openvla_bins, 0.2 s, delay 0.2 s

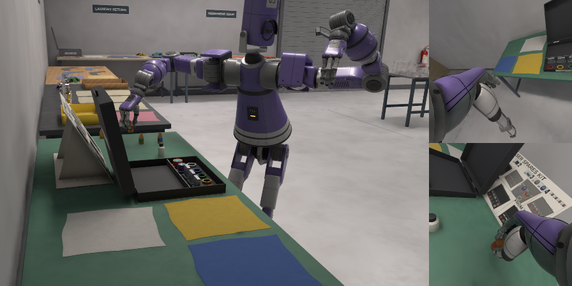R -371 -76 1878, -4 96 27, -55 21 -81, 17, tips 15 30 124, 24 62 125, 6 62 125, -10 43 56. L 389 -219 1465, -3 96 27, 41 -24 88, 96, tips 15 12 123, 21 -106 124, 4 -106 125, -13 -107 122. Base. Camera 556, 3 -96 -27

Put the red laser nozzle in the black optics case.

148 133 110 129 112 125 7 128 128 128 128 128 128 128 128 128 128 128 128 128 128 128 128 128 128 255 128 128 128 128 128 128 128 128 128 128 128 128 128 128 128
